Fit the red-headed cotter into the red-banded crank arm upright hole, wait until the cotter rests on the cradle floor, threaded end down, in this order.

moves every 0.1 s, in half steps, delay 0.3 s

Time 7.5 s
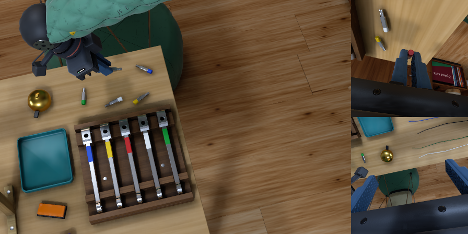C563 R385700381500600500403500478110e276699406 L450748408539592510474500596008e542647424

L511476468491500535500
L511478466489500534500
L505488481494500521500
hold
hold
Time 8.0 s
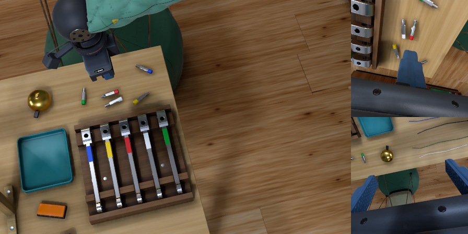C563 R385700381500600500403500478110e275699406 L453740397504600501474500596000e568655438

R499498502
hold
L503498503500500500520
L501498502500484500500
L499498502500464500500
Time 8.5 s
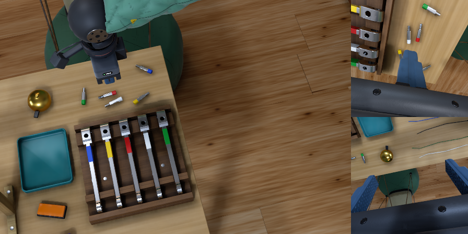C563 R385700381500600500403500478110e275699406 L453739395498600500474500596000e570657438

L499496502500440500500e492490498
L501496502502420501500
L501498502502410501500e488478499
L501498502502404501500
L501496502502400501500e485474500
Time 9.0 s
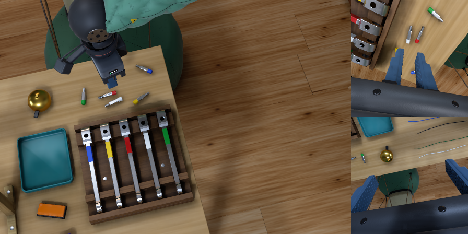C563 R385700381500600500403500478110e275699406 L453739395498600499449499586020e569655439

L501498502502402501500
L501496502502398501500e483474502
L501498502502398501500
L501496502502400501500e481470501
L501496502502404501500
